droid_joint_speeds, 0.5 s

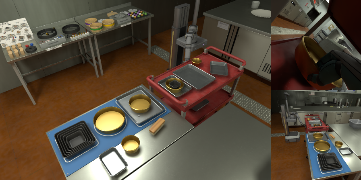R joints 59 77 9 69 92 39 -140, 505 -360 608, 36 0 -93, 93 0 36, 0, tips 13 27 105, 16 39 100, 3 39 98. Torso joints 434. Base. Camera 1532 -1892 1990, -63 42 -66, 58 81 -5

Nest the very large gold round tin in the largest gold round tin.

[0.01, 0.01, 0.01, -0.01, 0.00, 0.02, 0.00, 1.00, 0.000, 0.000, 0.000, 0.000, 0.000, 0.000, 0.000, 0.000, 0.000, 0.000, 0.000, 0.000, 0.000]
